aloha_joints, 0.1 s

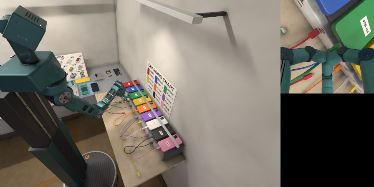R joints -54 24 90 23 -89 88, 389 427 111, 48 18 -86, 72 -64 27, 0, tips 0 -9 136, 5 3 134, -8 5 137. Torso joints 768. Base. Camera 445 -524 1016, 5 74 -67, 100 -4 3
[-0.941, 0.414, 1.576, 0.407, -1.555, 1.527, 0.00, 0.000, -0.009, 0.136, 0.005, 0.003, 0.134, -0.008, 0.005, 0.137, 0.768, 0.000, 0.000, 0.000]

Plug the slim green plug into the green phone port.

[-0.928, 0.437, 1.532, 0.413, -1.539, 1.508, 0.02, 0.000, 0.005, 0.125, -0.011, -0.006, 0.119, 0.011, -0.007, 0.118, 0.768, 0.000, 0.000, 0.000]
